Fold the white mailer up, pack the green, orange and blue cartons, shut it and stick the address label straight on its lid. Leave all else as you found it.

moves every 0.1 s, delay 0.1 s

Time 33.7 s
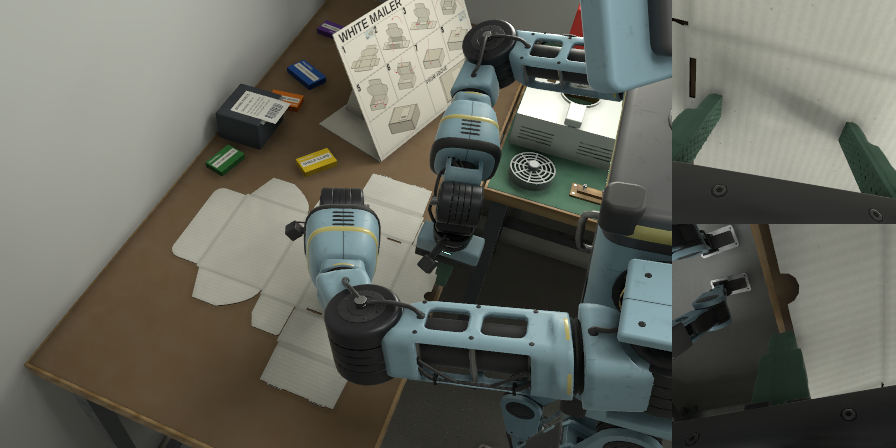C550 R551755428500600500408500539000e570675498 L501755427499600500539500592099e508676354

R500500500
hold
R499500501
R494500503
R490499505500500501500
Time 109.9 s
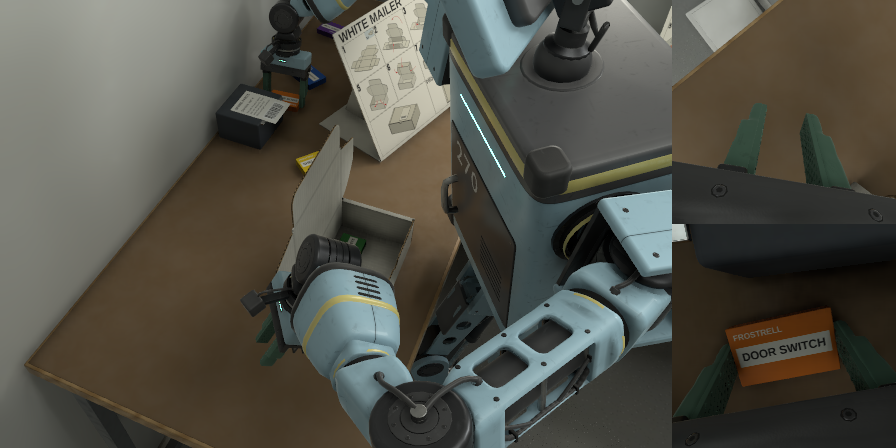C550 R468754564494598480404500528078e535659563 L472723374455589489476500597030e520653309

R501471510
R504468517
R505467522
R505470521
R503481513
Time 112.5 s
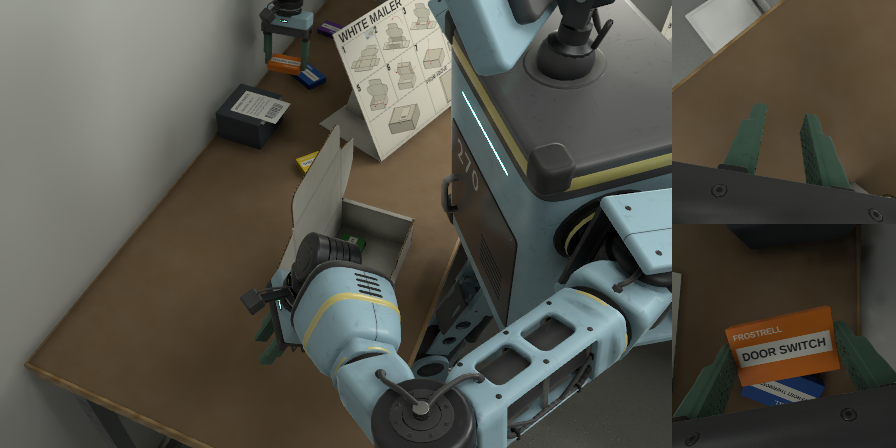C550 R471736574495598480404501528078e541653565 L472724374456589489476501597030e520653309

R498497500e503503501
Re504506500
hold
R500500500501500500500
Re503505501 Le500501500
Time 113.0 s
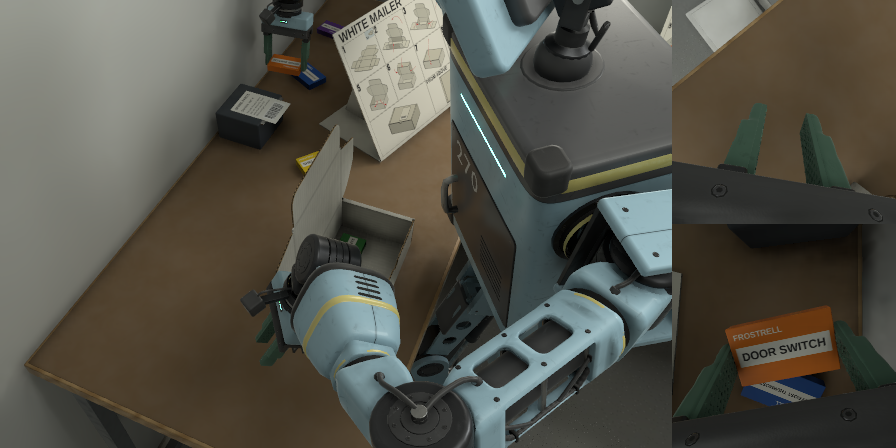C550 R470735574494598480404500528078e542654565 L472723374455589489476500597030e520653309

R500499500
hold
R501500501e502506500 Le500499500
Re502506500
hold
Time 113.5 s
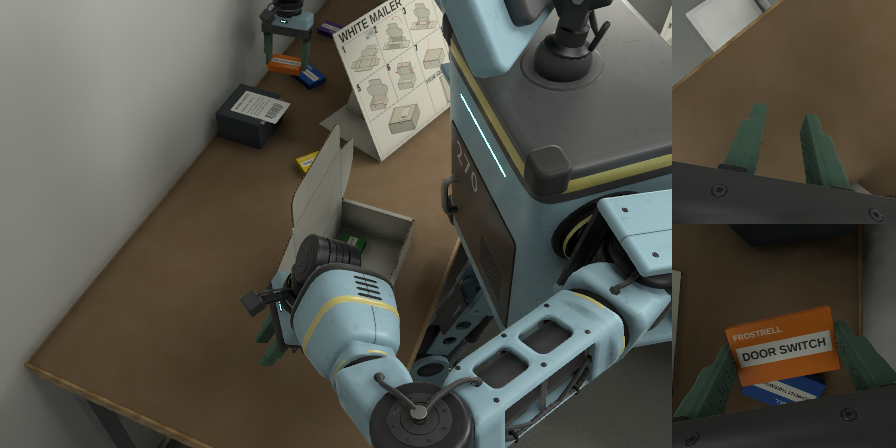C550 R470735574494598480404500528078e543656565 L472723374455589489476500597030e520653309

hold
hold
R495485482501509500500
R489470464501518500500
R487463456502522501500e512502502
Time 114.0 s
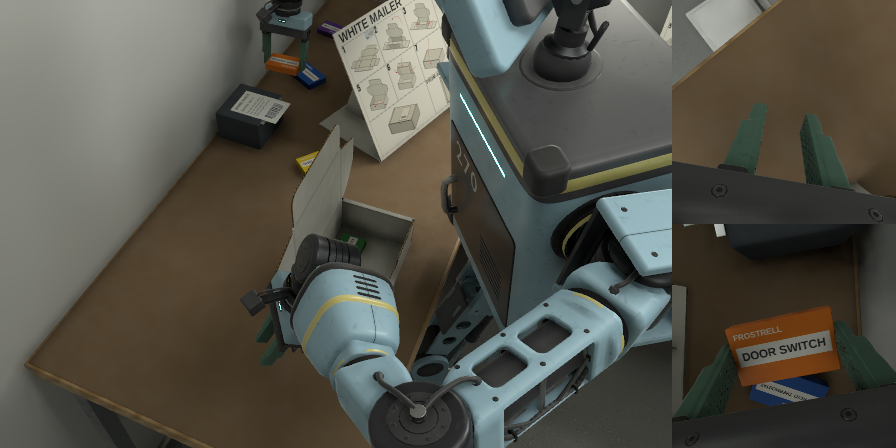C550 R468729567492598482409500540078e546657566 L472723374455589489476501597030e520653309

R488464456502522501500
R487465456502523500500
R487466457501523500500
R485468455501523501500
R484472453501522501500
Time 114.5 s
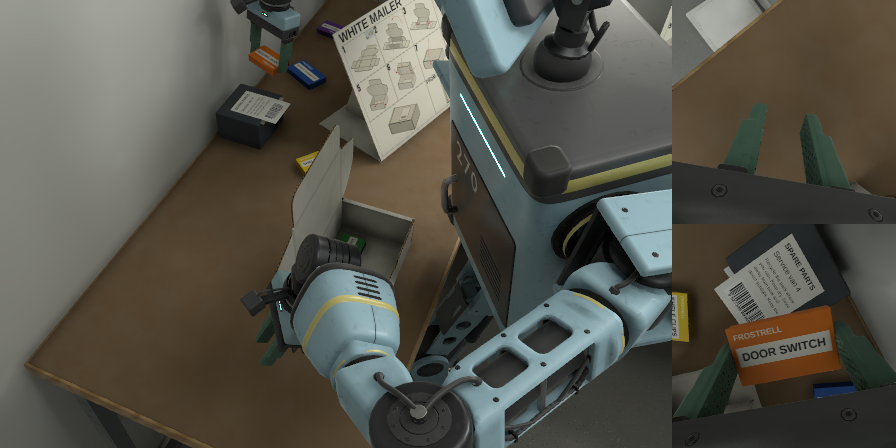C550 R461711543483598491433496574078e544656565 L472723374455589489476501597030e520653309

R483476451502523500500
R481479451502523500500
R480481451501523500500
R480481451501522501500
R481482451501522501500e455484478
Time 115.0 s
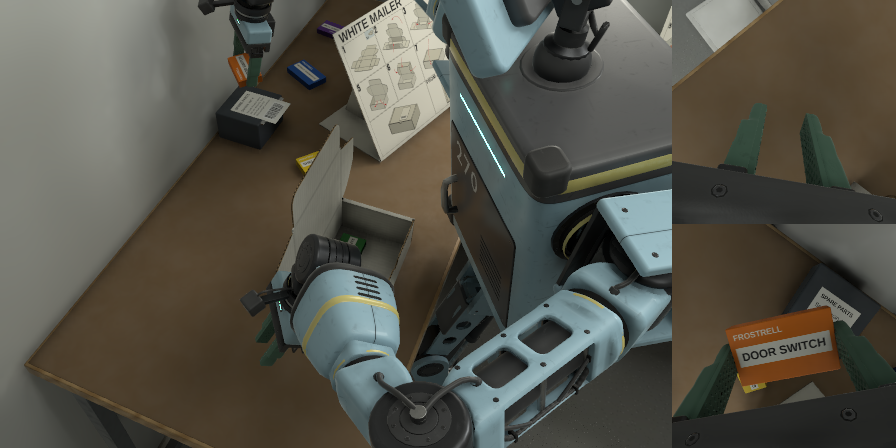C550 R450699516481598502469492595078e523652559 L472723374455589489476501597030e520653309

R482483453502521501500e456483475
R488488471501513501500
R496498490
R500499501499501500500
hold
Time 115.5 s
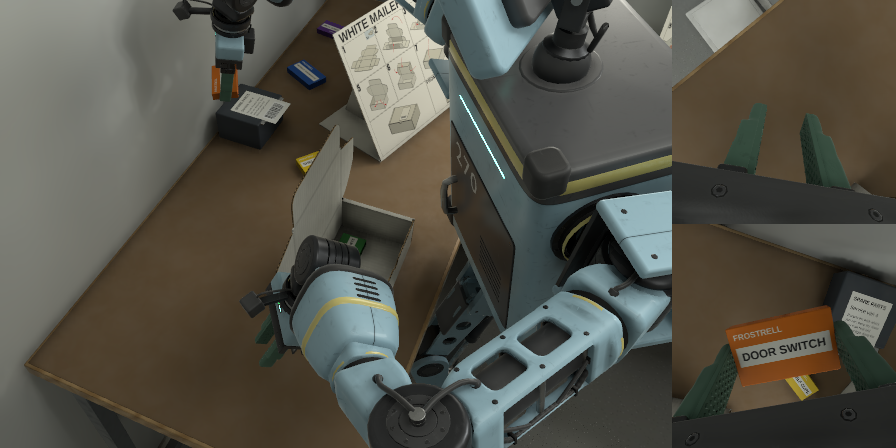C550 R445694503481598507489491599078e511647552 L472723374455589489476500597030e520653309

B499501500
B493504496
B482511488
B469519480
B459526474
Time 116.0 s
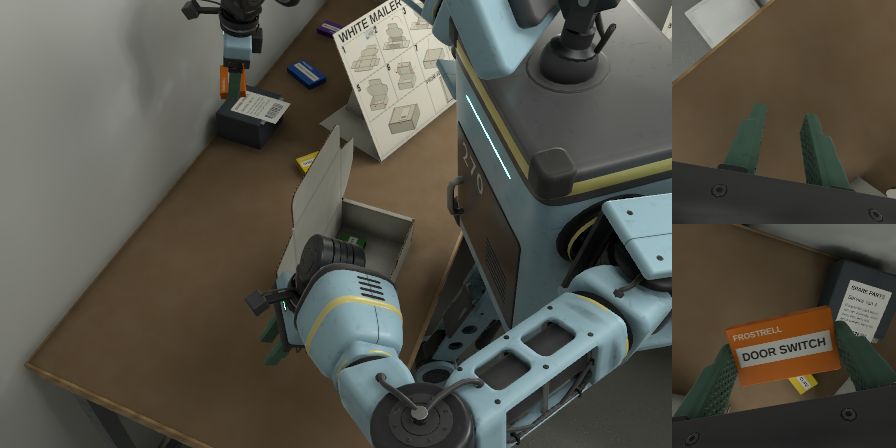C550 R454695505482598507492491599078e523647551 L477724375455589490479501598030e524653308

B452530470
B450532468
B451532469
B456528472
B465522477
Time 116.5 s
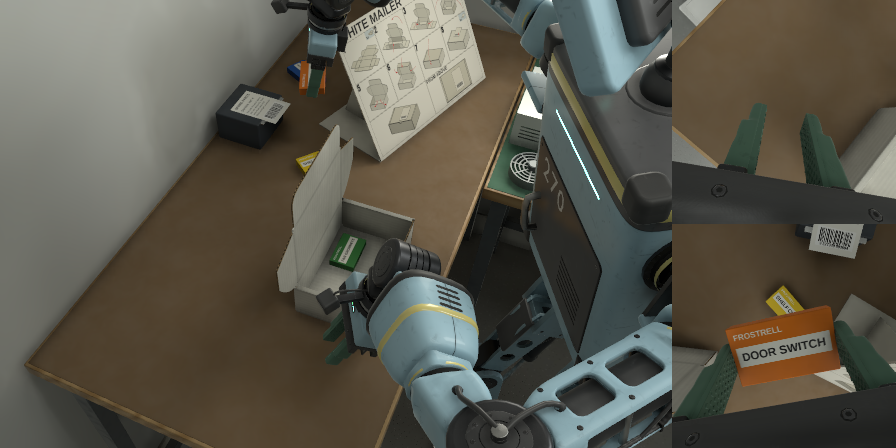C550 R494694506482598510503491600078e566647545 L502723374454589495491500600030e540653304

B476515484
B489507493
hold
hold
hold
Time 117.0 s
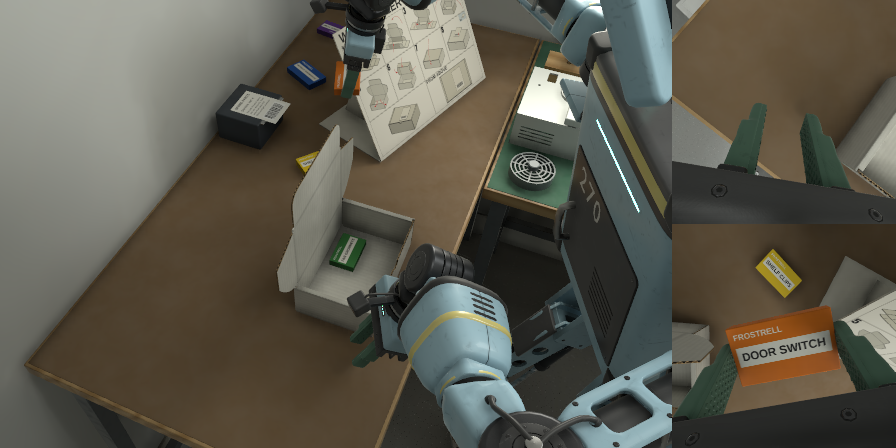C550 R503694506482598510506491599078e577647542 L507724374454589497493501600030e543653302

hold
hold
hold
R499501500
hold
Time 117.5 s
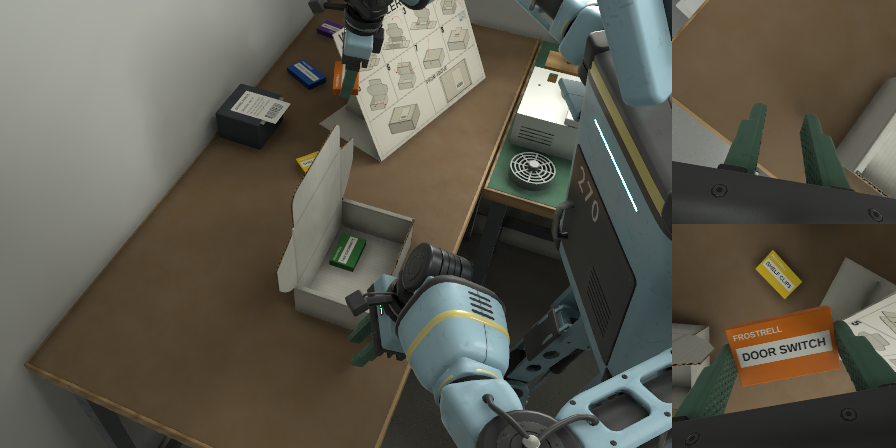C550 R503694506482598510506491599078e577647543 L507723374454589497493500600030e543653302

hold
R519505481498506501500
R537511463497512502500
R544514454496515502500
R541515452495514501500
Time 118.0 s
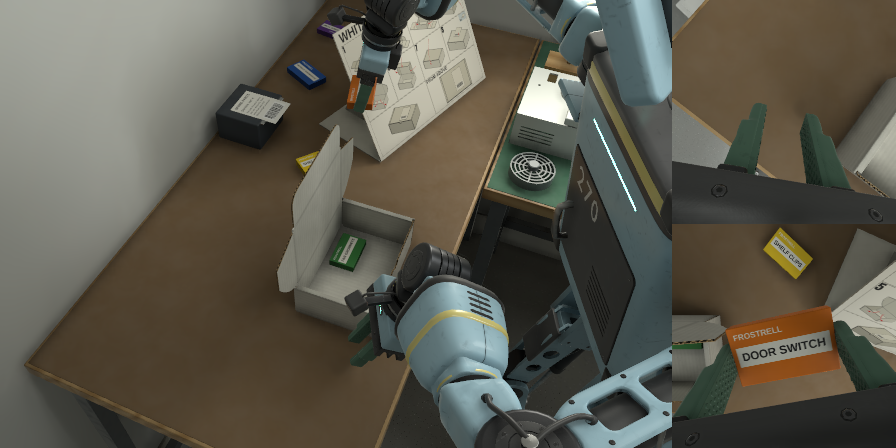C550 R516698493481598509520495598078e579649543 L507723374454589497493500600030e543653302

R531519448496511501500
R520522444497508501500e465498482
R510524441498505500500e452498472
R503525441499503500500e447502465
R499529442499502500500e448508459
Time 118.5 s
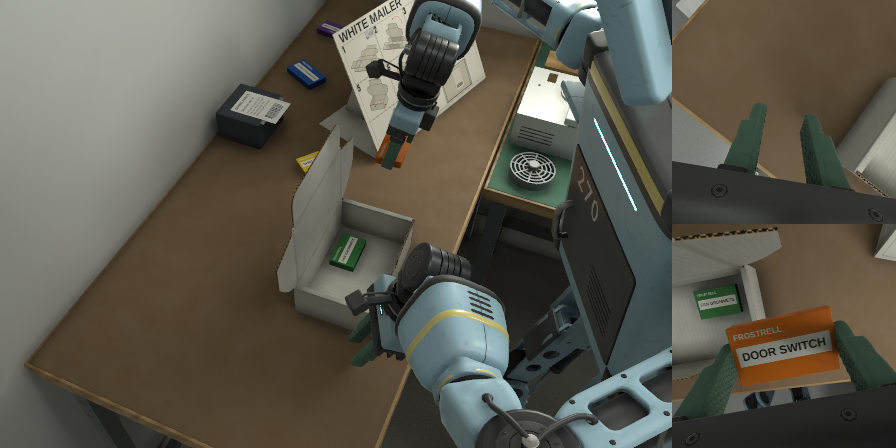C550 R525710464481598508534499594078e559649532 L507723374454589496493501600030e543653302

R496532445498502500500e453513456
R489538451e461519456
R484541460499501500500e469523461
R488526477e484515476
R496510493e495506493
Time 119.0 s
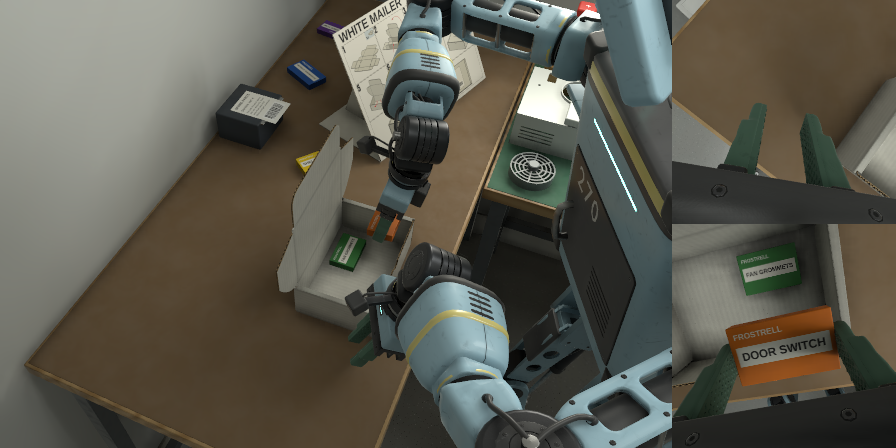C550 R521727441482598507536500593078e542656513 L507723374454589497493500600030e543653302

hold
hold
hold
R499500500
hold
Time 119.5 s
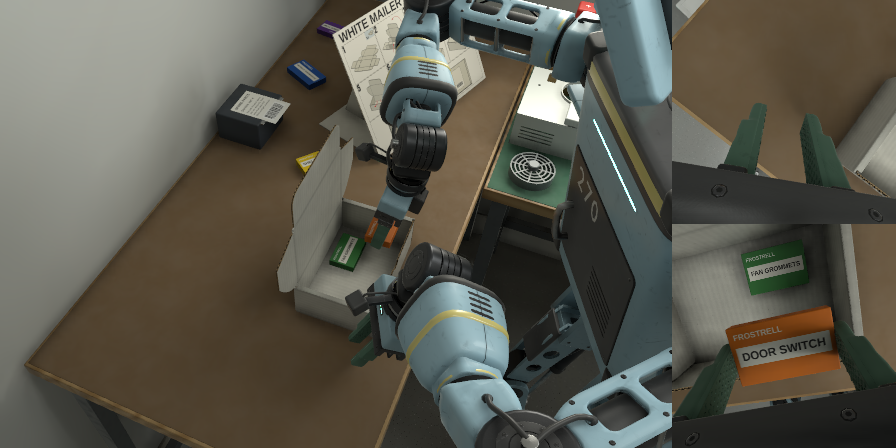C550 R520728441481598507536501593078e541658511 L507723374454589497493500600030e543653302

R499500500
hold
hold
hold
R499522500
R499543500
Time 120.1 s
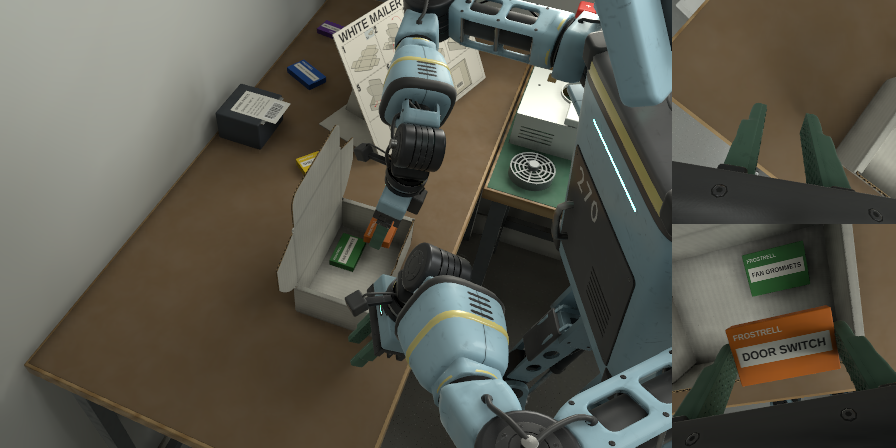C550 R520729440481598507536501593078e541658511 L507723374454589497493500600030e543653302

R500553500
R499548500500500501500e500524493
R500535500e500516494
R500520499e501509496
R501509500e501505499
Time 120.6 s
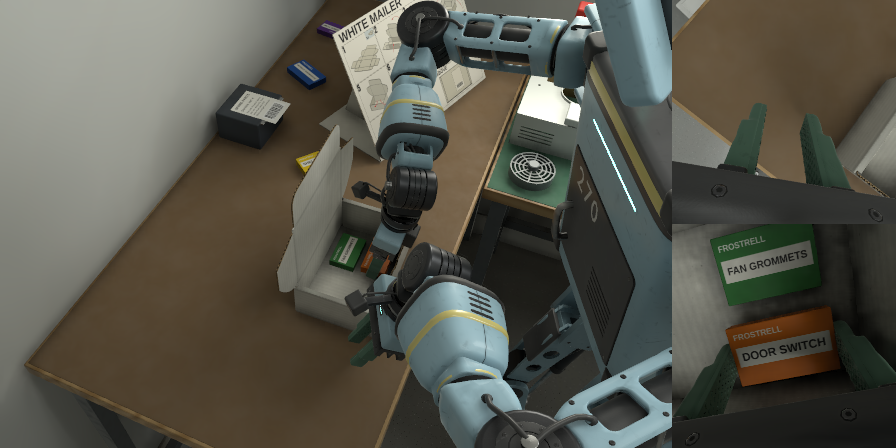C550 R520752441481598507536500593078e540670508 L507723374454589497493500600030e543653302

hold
hold
R499499500
hold
R499499500
hold
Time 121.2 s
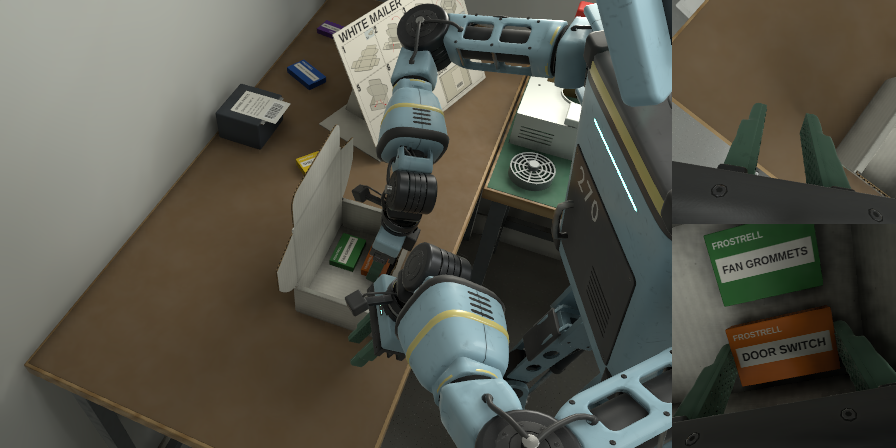C550 R520753441481598507536500593078e541671508 L507723374454589497493500600030e543653302

R500499500
hold
hold
R500500500500500500510
hold
hold
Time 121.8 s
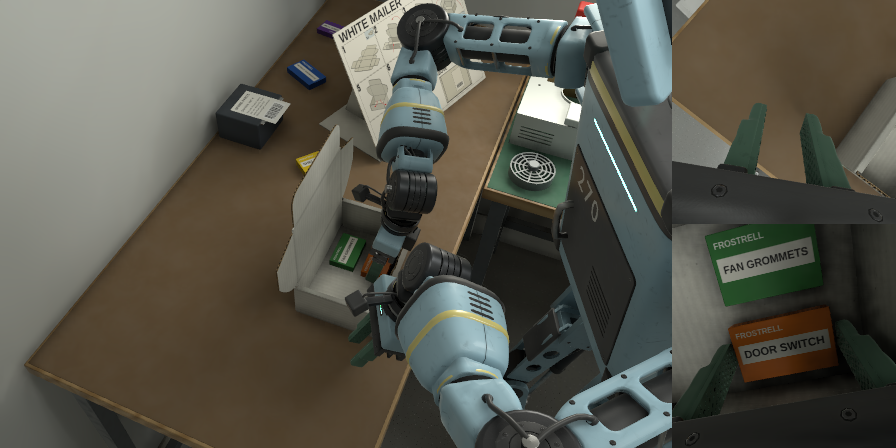C550 R520753441481598507536500593088e541671508 L507723374454589497493500600030e543653302

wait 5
R501501500
hold
hold
hold
R500483500 L500499475500501491470
R500465501 L500497451501501483500
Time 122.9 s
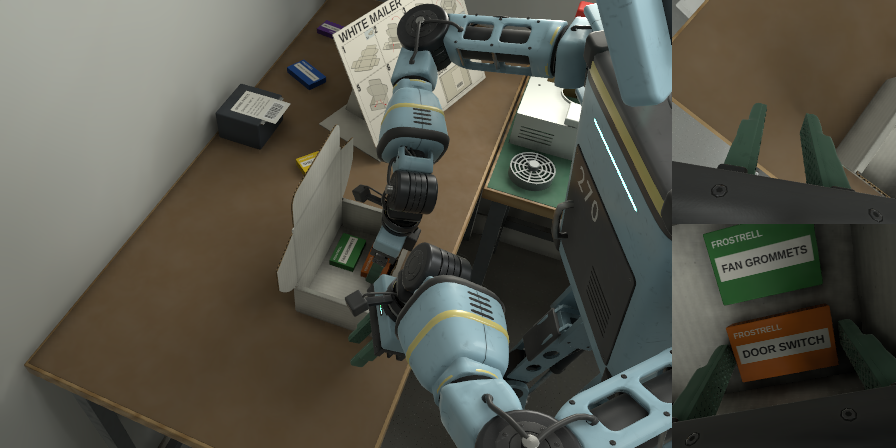C550 R520753441481598507536500593088e541671508 L507723374454589497493500600030e543653302

R500457500e500475507 L500494439502501479500
R501460499e499476505 L501496444501501480500
R500464501e500479504 L500497467501501488500
R500465504500500499503 L500499489
R504461516500502499500
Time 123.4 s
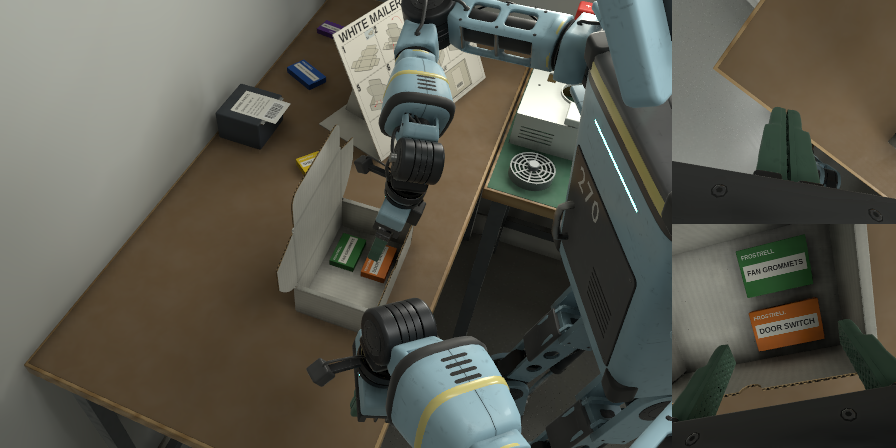C550 R520731441481598507536501593088e541658512 L507722348483599500496499600000e556650284

R509456529499504499500
R511456539499505498500 L501500500
R510459545499505497500
R509466550499504498500e545485540
R507470553499504498500
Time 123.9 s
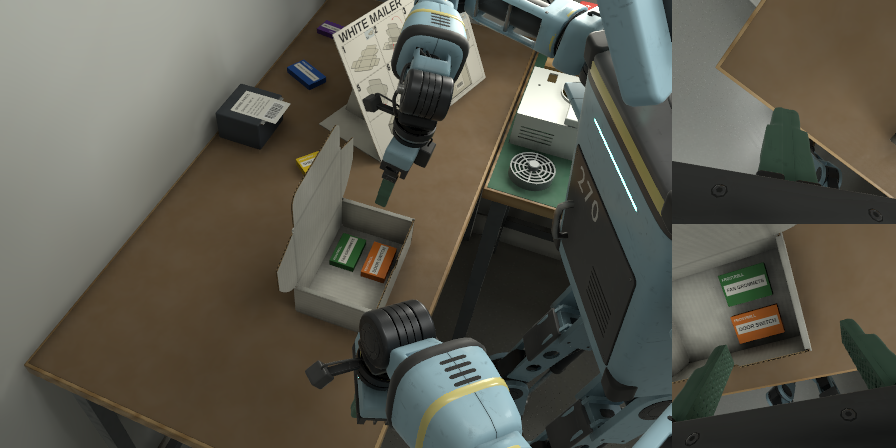C550 R524711456484598506542501591091e553650527 L508721349483599499496500600000e556650284

R503472554498505498500
R498473555498505497500
R490475554499505497500
R482478553499505498500
R476479553499505498500
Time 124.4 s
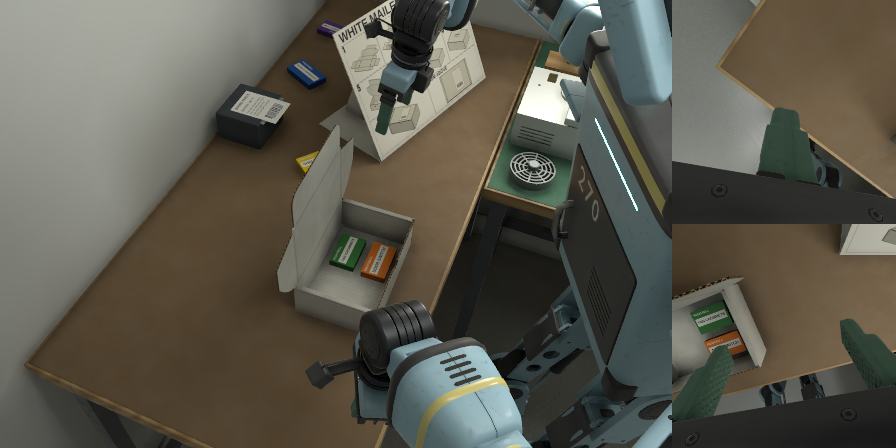C550 R524696485488599504549503587091e578648543 L508721349483599499496500600000e556650284

R476482549499505498500
R484489530
R494496511
hold
hold
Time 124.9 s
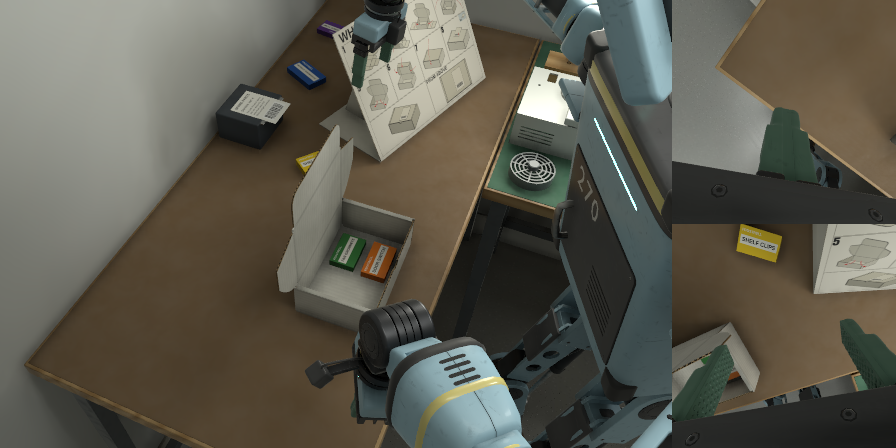C550 R515688505491600503555503584091e583648545 L508721349483599499496500600000e556650284

R500501499
hold
L499500500
R499501499
hold
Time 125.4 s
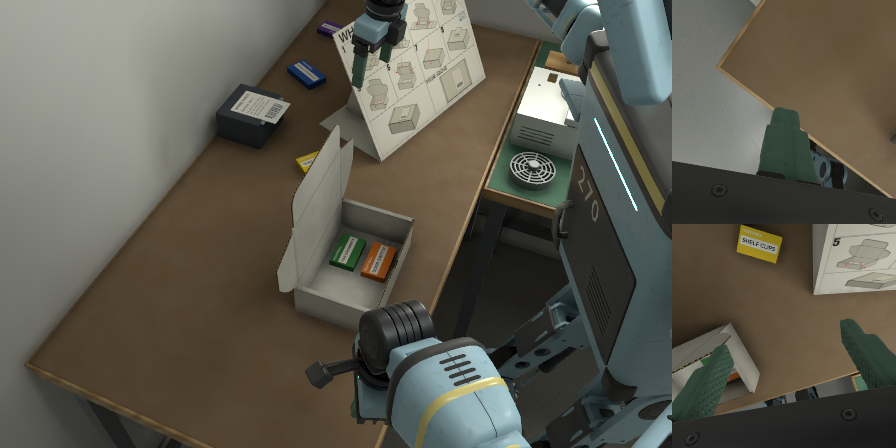C550 R515688504490599503555503584091e582648545 L507721349483599499496500600000e556650285

hold
hold
B503498501
B512493505
B524486511
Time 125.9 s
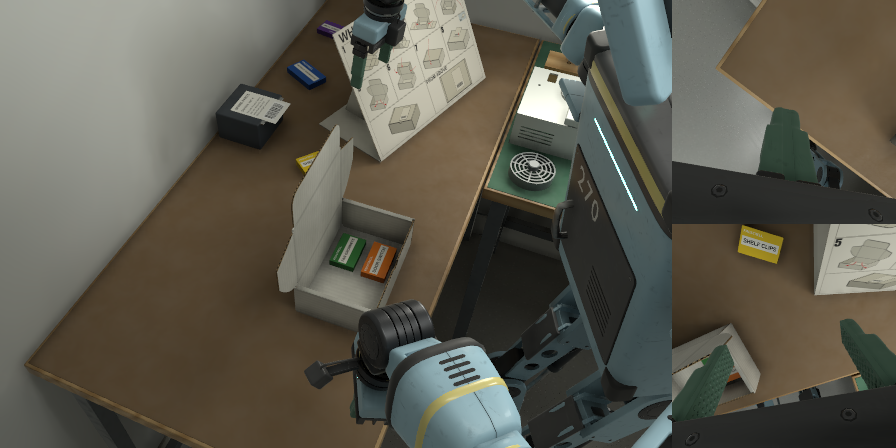C550 R513688504490599503554503584091e580648546 L507721349483598499495500600000e555650285

B535480517
B545475521
B551471523
B554469524
B552470523
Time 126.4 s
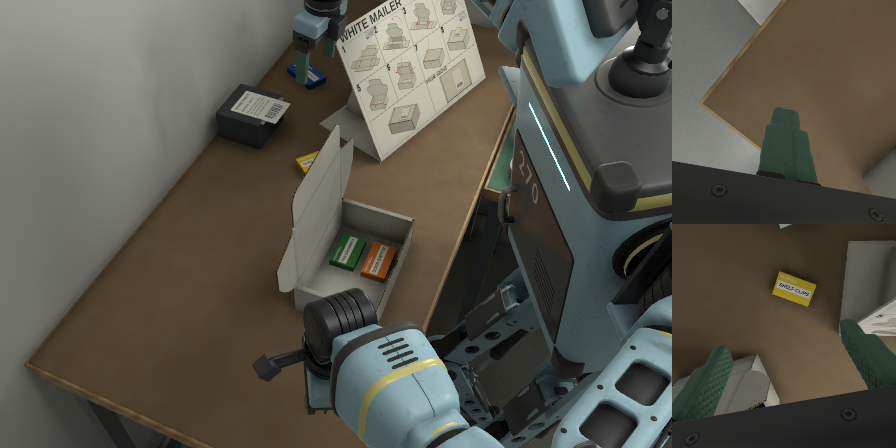C550 R484689508490599503548503587091e553648552 L488721352483599498489500599000e543650291

B548473522
B540477519
B530483514
B518490508
L503499499500500500500
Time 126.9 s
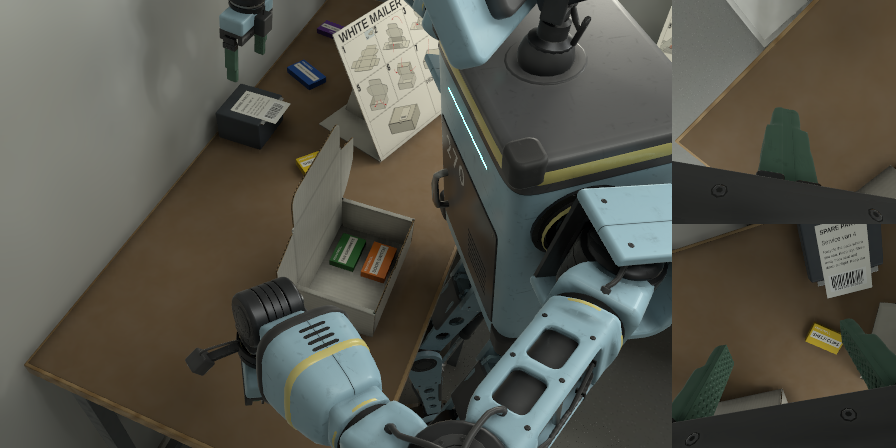C550 R453689510490600502542503591091e515648560 L468722355484599497482500598000e526650298

hold
L503499499
hold
hold
hold
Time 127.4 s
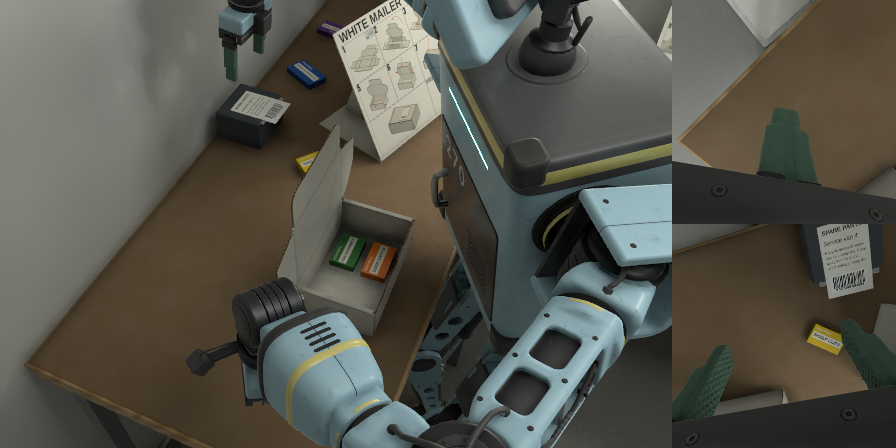C550 R454689510490599502542503591091e515648559 L469721354484599497482500598000e526650298

hold
hold
hold
hold
R508513521499503499500
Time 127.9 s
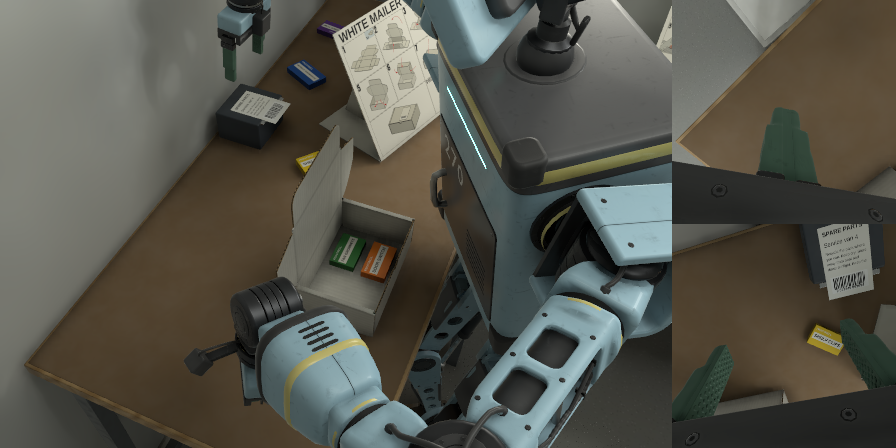C550 R454689510490599502542503591091e515648559 L469721354484599497482500598000e526650298

R516525542498506497500
R520530552498508496500
R520530552498508497500
R519530551498508497500
R519530550498507496500
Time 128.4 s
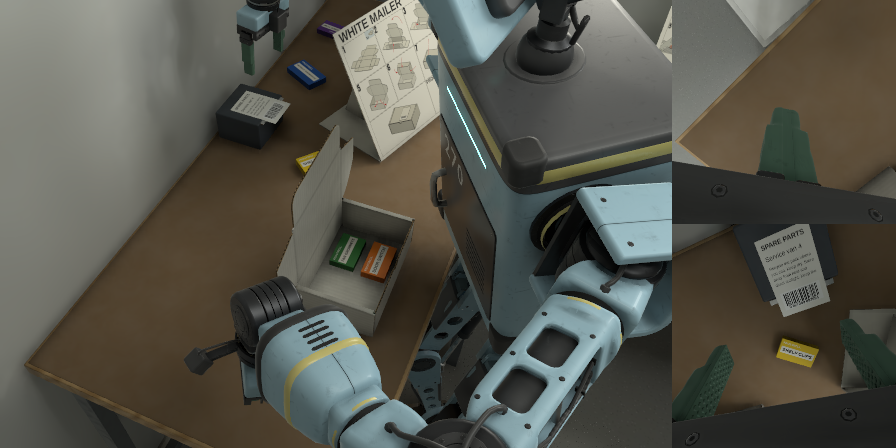C550 R463702532495600499553503585091e531653566 L469721355484599497482500598000e526650298

R519529550498507496500
R519530551498508497500
R519530550498508497500e524506503
R519530550498508497500
R518529550498508497500
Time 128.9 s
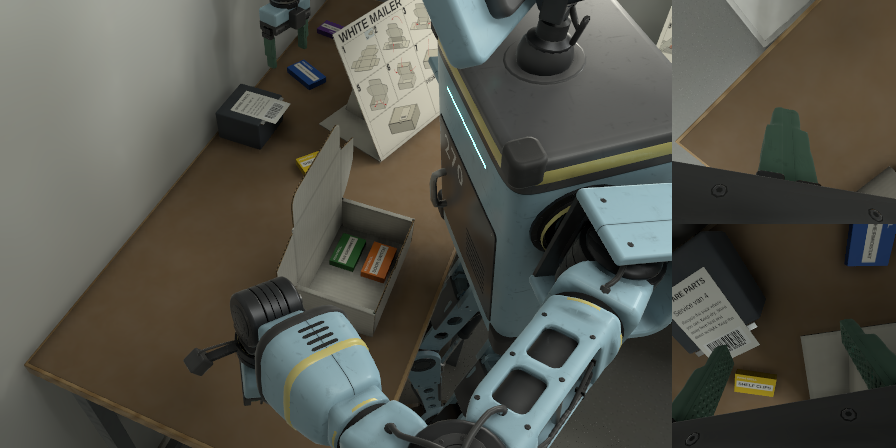C550 R474720562502600495565503576091e549656570 L469721354484599497482500598000e526650298

R519530551499508496500
R519530550499507496500
R517527546499507497500
R510517529
R504506510
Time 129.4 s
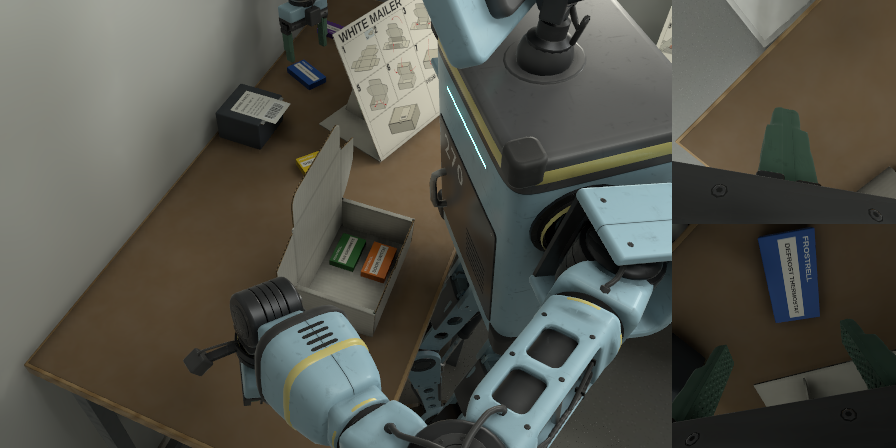C550 R483733585507599492574500567091e550656570 L469721354484599497482500598000e526650298

R500500501500500500500
R500499499
hold
R499503501
R495517508500503500500
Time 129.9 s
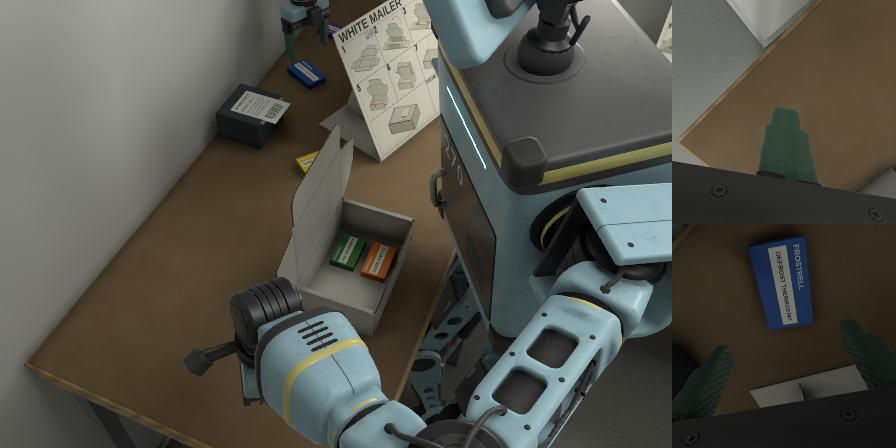C550 R483734586507599492574500567091e549656570 L469721354484599497482500598000e526650298

R492533513500505500500
R493543511500504500500
R496543506
R499532502
R501518500
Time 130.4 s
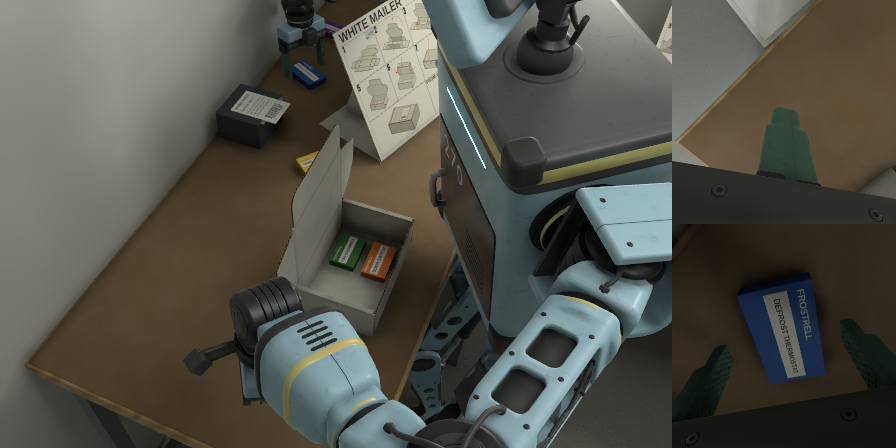C550 R481752591507599491578500563091e538658568 L469721354484599497482500598000e526650298

R501507499500501501500
hold
hold
hold
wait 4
R500500500500500500460
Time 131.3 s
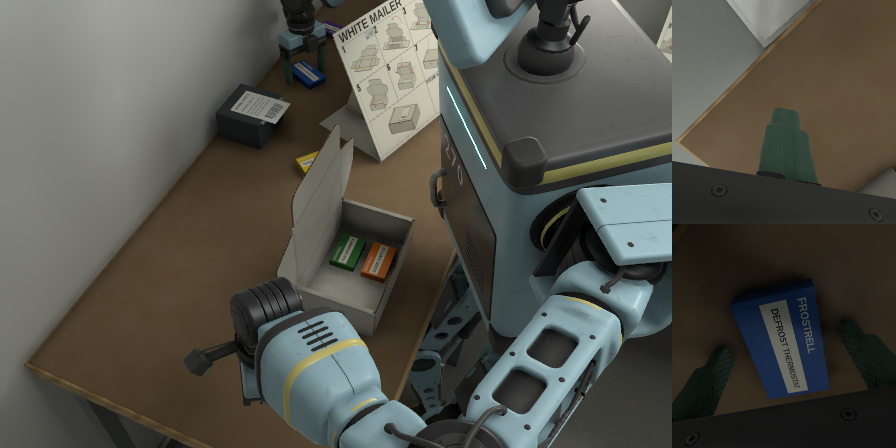C550 R481755591506599492578501563091e536658568 L469721354484599497482500598000e526650298

R500500500500500500460
R500500500500500500467
hold
hold
R500500500500500500493
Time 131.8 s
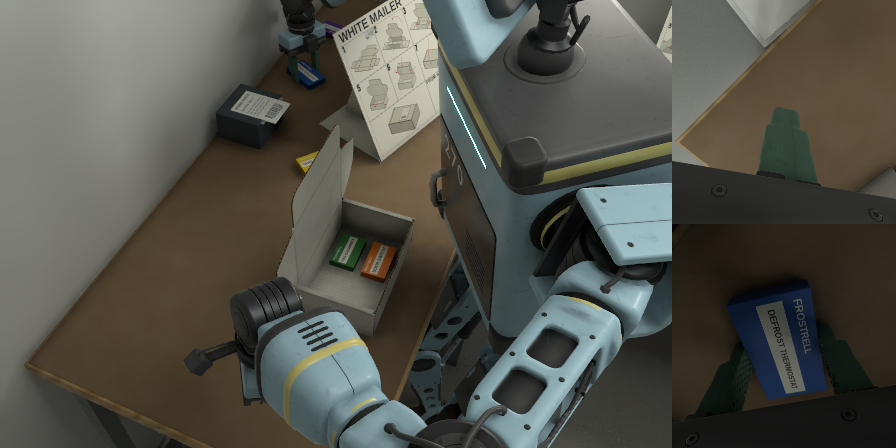C550 R481755591506599492578501563053e536658568 L469721354484599497482500598000e526650298

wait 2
R500483501 L501500494
R499464499500499500500 L502500487
R497450489501495500500e527496505 L503500484
R494446478501491501500e526498503 L503501484
R488450466501489502500e517500502 L502501485
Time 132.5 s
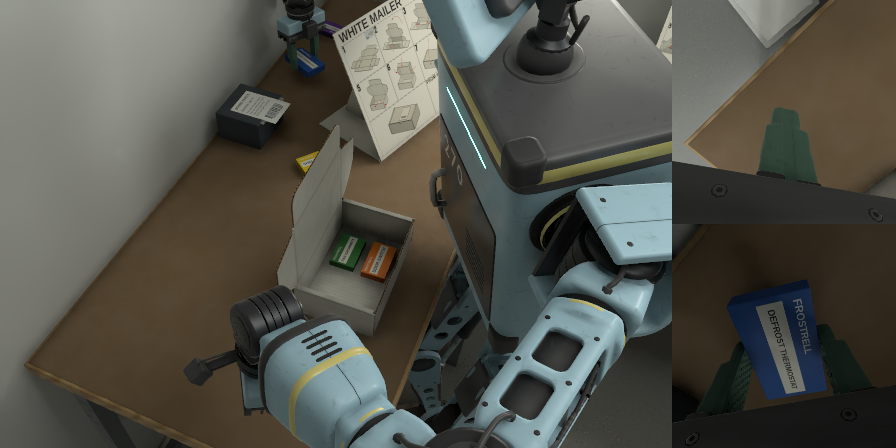C550 R481742589506600492576500565053e543657569 L470721350484599497481500598000e529650296

R484457457501488501500 L502500484
R481463451502489501500 L502500485
R480467448501489501500 L502501486
R479468448501489501500 L501500491
R480469448501489501500
